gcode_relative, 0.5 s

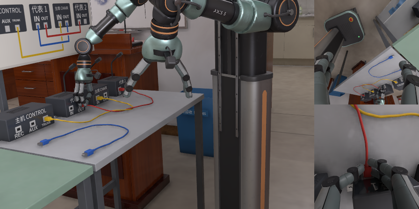R 247 -547 821, 14 10 -99, 83 53 17, 7, tips 0 -12 144, 12 10 146, -12 14 147. L 316 157 999, -7 -36 -93, 93 -36 7, 126, tips 0 75 145, 12 -74 147, -12 -74 147. Base. Camera 765 881 1194, -50 -82 -26, -84 53 -6

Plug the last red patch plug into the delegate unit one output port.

T1 G91 G1 X-1.2 Y2.6 Z-0.6 A0.0 B0.0 C0.0 S0.0
T1 M100 (thumb) 0.0 -3.3 3.0
T1 M100 (index) 0.0 3.3 1.1
T1 M100 (middle) 0.0 2.5 1.4
T2 G91 G1 X0.4 Y-0.4 Z-0.1
